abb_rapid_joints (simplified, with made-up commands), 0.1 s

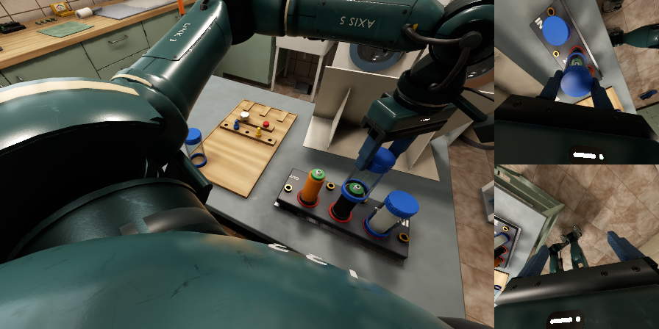R joints 0 122 12 124 -58 81 -123, 327 -336 294, 1 -1 -100, -38 -92 1, 110. L joints 104 33 -93 104 -78 91 137, 428 101 234, 0 0 -100, -91 41 0, 53. Torso joints 433. Base. Head 50 49. Camera 80 59 517, 42 50 -76, 76 -65 0
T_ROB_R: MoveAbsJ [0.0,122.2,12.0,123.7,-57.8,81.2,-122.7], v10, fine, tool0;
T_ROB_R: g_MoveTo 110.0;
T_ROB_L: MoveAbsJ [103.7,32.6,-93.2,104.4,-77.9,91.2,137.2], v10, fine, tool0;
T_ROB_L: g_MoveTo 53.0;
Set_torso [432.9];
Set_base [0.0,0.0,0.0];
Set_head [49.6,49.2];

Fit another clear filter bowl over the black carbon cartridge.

T_ROB_R: MoveAbsJ [-0.1,122.1,12.0,123.8,-57.8,81.2,-122.7], v10, fine, tool0;
T_ROB_L: MoveAbsJ [101.7,32.8,-95.8,105.4,-80.5,87.9,137.6], v150, fine, tool0;
T_ROB_L: g_MoveTo 44.1;
Set_head [49.4,49.2];
